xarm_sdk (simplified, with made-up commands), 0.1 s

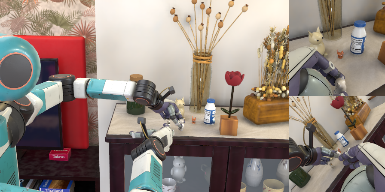R 419 325 102, -43 88 -21, 90 44 0, 93, tips 15 -14 120, 21 108 117, 4 109 121, -13 110 118, -28 105 96. L 544 520 46, 56 -12 -82, -21 -98 0, 18, tips 15 -30 122, 24 -63 123, 6 -64 122, -8 -28 68, -17 -30 58. Camera 376 -735 579, 2 95 -32, 100 -2 2
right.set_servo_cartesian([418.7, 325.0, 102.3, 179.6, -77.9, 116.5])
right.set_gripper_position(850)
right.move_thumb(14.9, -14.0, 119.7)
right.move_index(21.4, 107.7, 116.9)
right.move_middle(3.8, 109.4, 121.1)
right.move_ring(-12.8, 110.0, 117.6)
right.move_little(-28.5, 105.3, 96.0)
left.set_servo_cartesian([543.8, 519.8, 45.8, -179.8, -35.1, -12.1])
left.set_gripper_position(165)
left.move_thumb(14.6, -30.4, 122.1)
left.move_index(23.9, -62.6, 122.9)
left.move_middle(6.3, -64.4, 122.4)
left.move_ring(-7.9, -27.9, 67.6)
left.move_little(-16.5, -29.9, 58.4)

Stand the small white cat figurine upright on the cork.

right.set_servo_cartesian([418.3, 324.8, 102.4, 179.5, -77.9, 116.5])
right.move_thumb(15.0, -14.9, 119.1)
right.move_index(21.4, 107.2, 117.2)
right.move_ring(-12.9, 109.9, 117.6)
right.move_little(-28.4, 105.4, 95.7)
left.set_servo_cartesian([538.2, 527.2, 86.6, -179.8, -35.1, -12.6])
left.set_gripper_position(27)
left.move_thumb(16.6, -41.5, 119.1)
left.move_index(23.0, -57.8, 121.9)
left.move_middle(6.2, -60.3, 121.4)
left.move_ring(-8.0, -27.5, 65.4)
left.move_little(-16.5, -30.9, 57.4)
